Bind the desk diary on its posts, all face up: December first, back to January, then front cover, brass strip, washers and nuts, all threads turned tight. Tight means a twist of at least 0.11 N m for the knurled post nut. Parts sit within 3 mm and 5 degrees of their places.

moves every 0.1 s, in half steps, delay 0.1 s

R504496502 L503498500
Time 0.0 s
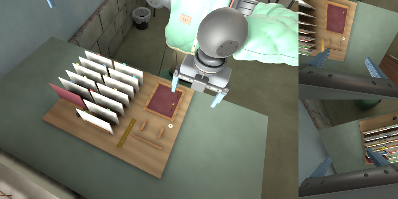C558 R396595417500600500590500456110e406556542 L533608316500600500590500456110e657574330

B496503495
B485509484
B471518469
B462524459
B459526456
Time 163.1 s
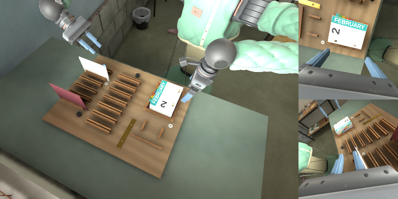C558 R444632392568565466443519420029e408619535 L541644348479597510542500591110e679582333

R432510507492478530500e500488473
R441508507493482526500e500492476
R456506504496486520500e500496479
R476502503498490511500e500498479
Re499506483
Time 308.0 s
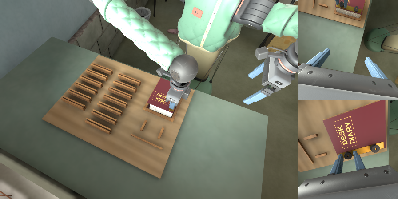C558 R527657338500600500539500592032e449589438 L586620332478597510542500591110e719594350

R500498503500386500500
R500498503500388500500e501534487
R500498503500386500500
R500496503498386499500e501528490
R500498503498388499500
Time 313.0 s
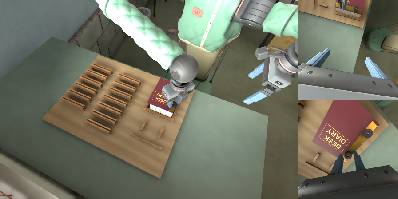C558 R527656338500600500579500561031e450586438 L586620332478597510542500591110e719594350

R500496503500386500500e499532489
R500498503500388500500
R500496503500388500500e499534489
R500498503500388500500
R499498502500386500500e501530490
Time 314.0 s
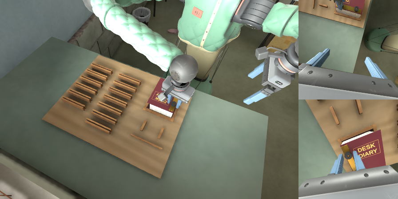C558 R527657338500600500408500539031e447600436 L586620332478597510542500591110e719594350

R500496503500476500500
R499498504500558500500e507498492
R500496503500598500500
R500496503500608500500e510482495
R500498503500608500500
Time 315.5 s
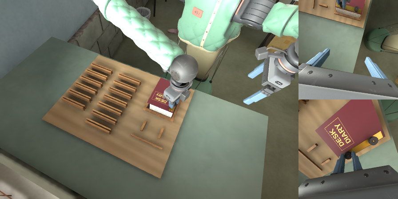C558 R527657338500600500578500562022e450586438 L586620332478597510542500591110e719594350

R500496503500608500500e517478493
R499496504500608500500
R500494503500606500500e519474493
R500494503500604500500
R500494503500606500500e524472491
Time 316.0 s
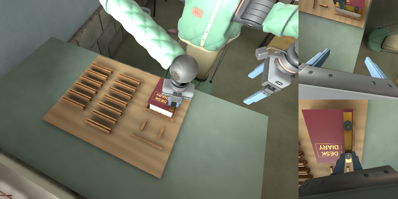C558 R527657338500600500595500468022e453577439 L586620332478597510542500591110e719594350

R500494503500606500500
R500494503500608500500e528470493
R500494503500608500500
R500494503500602500500e529470491
R500494503500566500500
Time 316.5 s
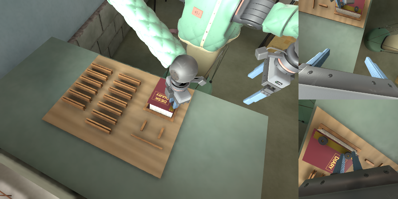C558 R527657338500600500518500402022e459565440 L586620332478597510542500591110e719594350

hold
hold
R500494503500500500500
R500494503500498500510
R500494503500484500500
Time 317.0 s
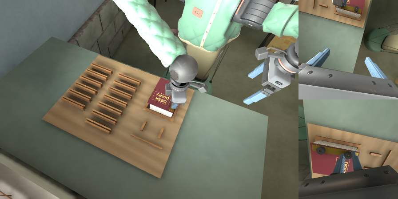C558 R527657338500600500499500400022e460564440 L586620332478597510542500591110e719594350

R500494503500464500500
R500498503500438500500e492536485
R499500502500416500500
R499498502500406500500e486546485
R499498504500404500500
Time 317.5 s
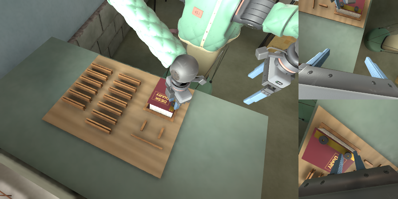C558 R527657338500600500548500412032e457569439 L586620332478597510542500591110e719594350

R499496504500404500500e488542487
R500496503500406500500
R500496503500402500500e492542485
R500500503500402500500
R500498503500404500500e495538488
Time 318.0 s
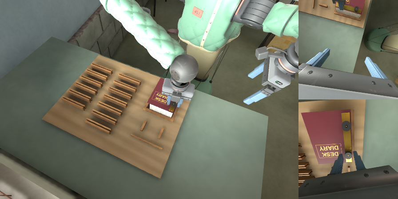C558 R527656338500600500598500482032e453578439 L586620332478597510542500591110e719594350

R500498503499418502468
R500496503499486502500
R499496504500560500500e512490492
R500496503500598500500
R500496503500604500500e519476493
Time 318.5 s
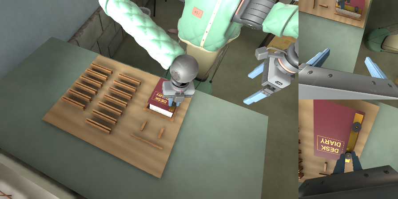C558 R527657338500600500600500495021e452581438 L586620332478597510542500591110e719594350

R500496503500492500500
hold
hold
hold
hold
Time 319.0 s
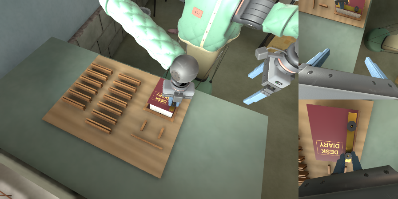C558 R527657338500600500599501489021e452580438 L586620332478597510542500591110e719594350

R500498503498522499500e509496492
R500498503498542499500
R500500503498538499500
R500500503498524499500
hold
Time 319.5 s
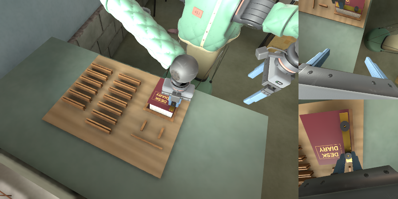C558 R527657338500600500594500467021e453577439 L586620332478597510542500591110e719594350

hold
hold
R500498503500502500516
hold
hold
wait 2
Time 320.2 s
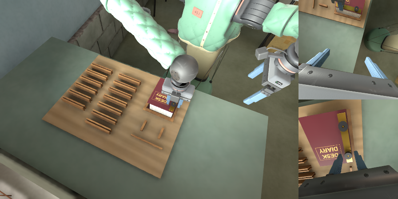C558 R527657338500600500593500464037e453577439 L586620332478597510542500591110e719594350

hold
R499488504500500500504
R499472504
R498448506498500499509
R492424512e504474511
R479414527500500500510
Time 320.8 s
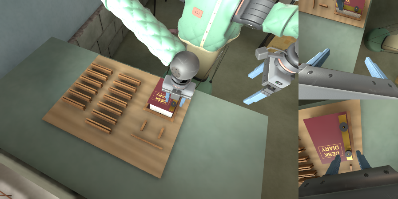C558 R527651339500600500593500464049e453575440 L586620332478597510542500591110e719594350

R465416546
R454426561500500500507
R452438564e467478556
R457450555500500500504e475482547
R469462542
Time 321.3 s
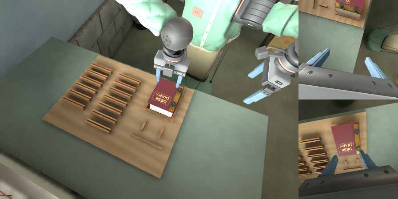C558 R517630352500600499593499464070e444564458 L586620332478597510542500591110e719594350

R482478527
hold
hold
hold
hold
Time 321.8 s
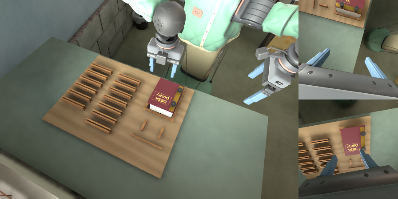C558 R514627356500600500593500464070e442564461 L586620332478597510542500591110e719594350

hold
hold
R499498504
R499500504
hold
hold
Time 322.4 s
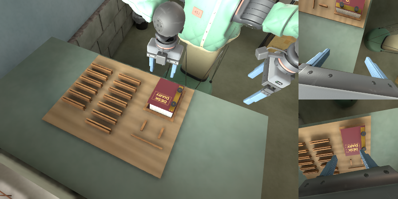C558 R513627356500600500593500464070e442564461 L586620332478597510542500591110e719594350

hold
hold
hold
hold
hold
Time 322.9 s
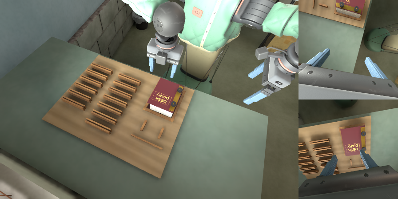C558 R513627356500600500593500464070e442564461 L586620332478597510542500591110e719594350

hold
hold
hold
hold
hold
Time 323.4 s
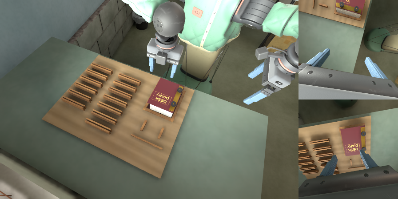C558 R513627356500600500593500464070e442564461 L586620332478597510542500591110e719594350

done
